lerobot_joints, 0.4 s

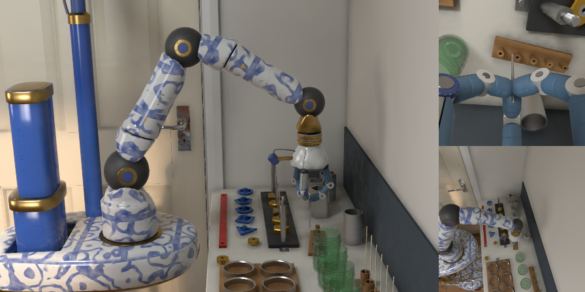R joints -10 22 -14 100 6 58 -72, 513 -8 136, 1 0 -100, 42 91 1, 0, tips 0 -7 132, 7 4 132, -7 4 132. Torso joints 464. Base. Camera 326 -1633 720, -2 97 -26, 100 1 -3
{"j1.pos": -9.8, "j2.pos": 21.7, "j3.pos": -13.7, "j4.pos": 100.2, "j5.pos": 6.2, "j6.pos": 58.4, "j7.pos": -71.5, "grip.pos": 0, "thumb_x.pos": 0.0, "thumb_y.pos": -6.8, "thumb_z.pos": 132.2, "index_x.pos": 7.4, "index_y.pos": 4.2, "index_z.pos": 132.3, "middle_x.pos": -7.3, "middle_y.pos": 4.3, "middle_z.pos": 132.4, "t1.pos": 463.8, "forward.pos": 0.0, "left.pos": 0.0, "turn_left.pos": 0.0}

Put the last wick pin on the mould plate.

{"j1.pos": -21.4, "j2.pos": 14.2, "j3.pos": -11.6, "j4.pos": 109.4, "j5.pos": 3.5, "j6.pos": 57.4, "j7.pos": -49.8, "grip.pos": 0, "thumb_x.pos": 0.0, "thumb_y.pos": -2.6, "thumb_z.pos": 129.2, "index_x.pos": 0.6, "index_y.pos": 0.4, "index_z.pos": 127.4, "middle_x.pos": -0.4, "middle_y.pos": 0.4, "middle_z.pos": 127.5, "t1.pos": 463.7, "forward.pos": 0.0, "left.pos": 0.1, "turn_left.pos": 0.0}
